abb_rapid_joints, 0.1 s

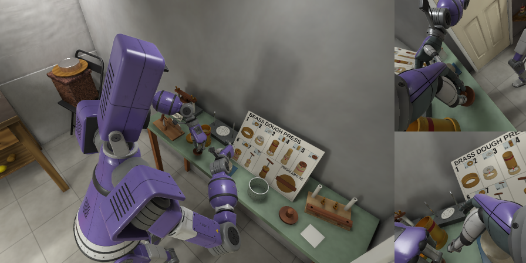R joints 52 28 -62 102 16 -34 101, 501 81 957, 9 84 -53, 99 -11 0, 87, tips 15 -4 124, 24 98 125, 6 98 125, -10 40 66. L joints 83 57 -89 99 106 -49 -57, 426 165 913, 0 0 -100, -9 100 0, 9, tips 15 -32 124, 24 -56 125, 7 -56 125, -10 -43 56. Torso joints 500. Base. Camera -5 -516 1854, 38 60 -71, 84 -54 -1
T_ROB_R: MoveAbsJ [52.1,28.4,-62.2,101.6,15.8,-34.0,101.0], vmax, fine, tool0;
T_ROB_R: g_MoveTo 86.9;
T_ROB_R: Set_thumb [15.2,-3.9,124.3];
T_ROB_R: Set_index [23.9,98.1,125.5];
T_ROB_R: Set_middle [6.2,97.8,125.2];
T_ROB_R: Set_ring [-10.3,40.2,65.5];
T_ROB_L: MoveAbsJ [83.3,57.2,-89.5,98.8,106.0,-48.6,-57.1], vmax, fine, tool0;
T_ROB_L: g_MoveTo 9.0;
T_ROB_L: Set_thumb [15.3,-32.0,124.4];
T_ROB_L: Set_index [23.6,-56.0,125.0];
T_ROB_L: Set_middle [6.5,-55.9,125.2];
T_ROB_L: Set_ring [-9.9,-42.5,56.0];
Set_torso [499.7];
Set_base [0.0,0.0,0.0];

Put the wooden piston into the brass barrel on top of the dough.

T_ROB_R: MoveAbsJ [50.8,27.1,-61.3,101.6,13.7,-35.3,101.7], vmax, fine, tool0;
T_ROB_R: g_MoveTo 86.8;
T_ROB_R: Set_middle [6.2,98.0,125.2];
T_ROB_R: Set_ring [-10.4,40.2,65.6];
T_ROB_L: MoveAbsJ [83.7,57.7,-89.3,99.7,106.0,-48.9,-56.4], vmax, fine, tool0;
T_ROB_L: g_MoveTo 0.0;
T_ROB_L: Set_thumb [16.3,-43.1,121.4];
T_ROB_L: Set_index [22.8,-51.9,123.3];
T_ROB_L: Set_middle [5.5,-49.9,123.2];
T_ROB_L: Set_ring [-9.9,-42.2,56.0];
Set_base [-0.1,-0.1,0.0];
